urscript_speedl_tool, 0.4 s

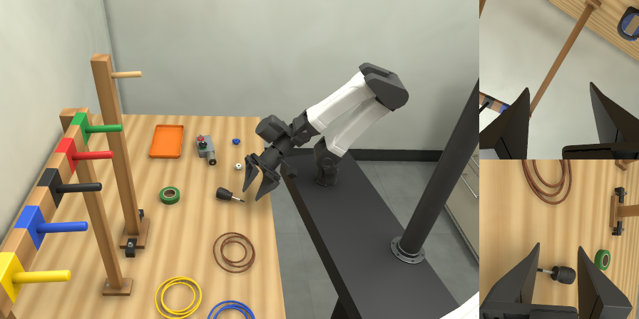R 69 788 803, -60 70 -39, -77 -63 5, 48. L 71 660 246, -99 16 3, 7 58 -81, 75. Camera 1677, 3 64 77, 100 -4 0

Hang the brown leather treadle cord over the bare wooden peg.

speedl(in_tool([0.109, -0.013, 0.055, 0.23, -0.08, -1.06]), a=5) # right
rq_move(138) # right
speedl(in_tool([0.000, 0.000, 0.000, 0.00, 0.00, 0.00]), a=5) # left
rq_move(0) # left
